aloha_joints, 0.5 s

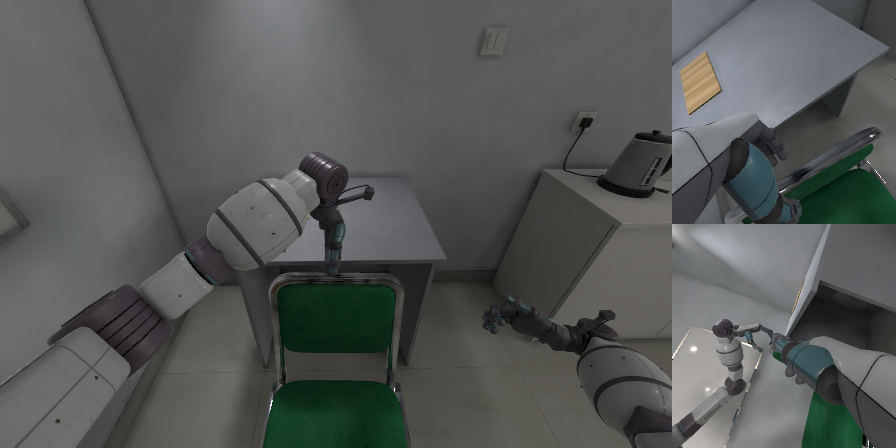R joints 58 35 -6 40 125 -114 -4, 626 -423 737, -59 78 22, 78 62 -10, 0, tips 83 117 98, 33 100 129, 7 105 137. L joints 90 18 -54 83 51 -104 48, 779 7 834, -49 0 -87, -87 0 49, 62, tips 21 -17 153, 29 -99 155, 6 -99 154. Torso joints 381. Base. Head 0 35. Camera 241 0 1347, 81 0 -58, 0 -100 0
[1.579, 0.319, -0.941, 1.453, 0.882, -1.808, 0.839, 0.52, 0.021, -0.017, 0.153, 0.029, -0.099, 0.155, 0.006, -0.099, 0.154, 1.013, 0.605, -0.108, 0.694, 2.176, -1.995, -0.077, 0.00, 0.083, 0.117, 0.098, 0.033, 0.100, 0.129, 0.007, 0.105, 0.137, 0.381, 0.000, 0.000, 0.000, 0.001, 0.619]

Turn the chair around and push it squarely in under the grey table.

[1.531, 0.326, -0.954, 1.479, 0.857, -1.780, 0.855, 0.39, 0.021, -0.029, 0.152, 0.029, -0.089, 0.154, 0.006, -0.093, 0.154, 1.013, 0.605, -0.108, 0.695, 2.176, -1.995, -0.077, 0.00, 0.083, 0.117, 0.098, 0.033, 0.100, 0.129, 0.007, 0.106, 0.138, 0.381, 0.000, 0.000, 0.000, 0.001, 0.619]
